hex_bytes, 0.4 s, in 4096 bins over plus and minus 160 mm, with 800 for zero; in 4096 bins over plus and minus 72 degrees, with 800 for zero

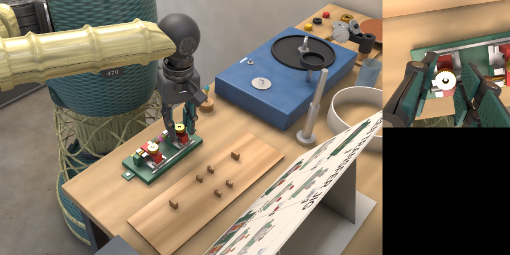R -23 621 672, 0 100 0, -94 0 -34, 32. Camera 697, 1 68 73, 100 -1 0

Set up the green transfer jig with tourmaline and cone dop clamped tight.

8008008028017FC307B75
